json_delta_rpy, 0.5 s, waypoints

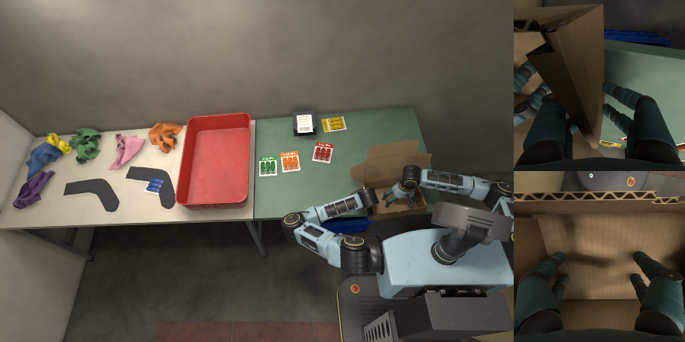R 424 -38 16, 0 0 -100, -13 99 0, 92, tips 19 -55 132, 19 54 131, -19 55 131, -19 -55 131. L 426 109 30, 39 -12 -91, -6 98 -16, 5, tips 18 11 128, 19 -10 128, -19 -10 130, -19 10 128. Base. Camera -194 391 1390, 50 14 -85, 2 -99 -15

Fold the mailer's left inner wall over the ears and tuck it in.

{"right": {"position": {"x": -0.4, "y": -1.2, "z": -12.8}, "rotation": {"roll": -0.1, "pitch": 0.1, "yaw": -0.1}, "grip": 0.67, "thumb": {"thumb_x": 0.0, "thumb_y": 9.1, "thumb_z": 0.8}, "index": {"index_x": 0.0, "index_y": -12.9, "index_z": 1.2}, "middle": {"middle_x": 0.0, "middle_y": -14.4, "middle_z": 1.8}, "ring": {"ring_x": 0.0, "ring_y": 13.7, "ring_z": 1.2}}, "left": {"position": {"x": 8.0, "y": 1.0, "z": 4.2}, "rotation": {"roll": 10.2, "pitch": -14.1, "yaw": 3.5}, "grip": 0.12, "thumb": {"thumb_x": 0.0, "thumb_y": 5.3, "thumb_z": 1.6}, "index": {"index_x": 0.0, "index_y": -4.8, "index_z": 1.6}, "middle": {"middle_x": 0.0, "middle_y": -4.4, "middle_z": 1.0}, "ring": {"ring_x": 0.0, "ring_y": 4.9, "ring_z": 1.7}}, "base": {"forward": 0.0, "left": -0.1, "turn_left": 0.0}}
